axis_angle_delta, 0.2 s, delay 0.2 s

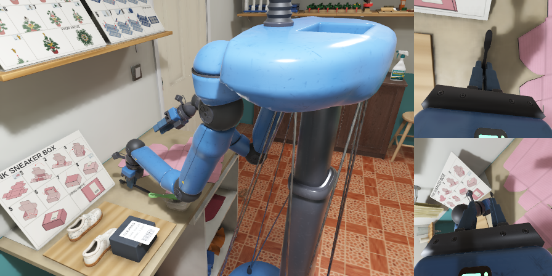R 529 -3 283, 73 39 -57, -2 -82 -57, 32. L 621 121 39, 34 -2 -94, 7 -100 5, 10. Base. Camera -282 793 807, 51 -73 -46, -83 -56 -3

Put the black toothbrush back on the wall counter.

right position: 0.0 0.0 0.0
left position: 0.1 0.0 -2.2; gripper: 0.0
base: 0.0 0.0 0.0
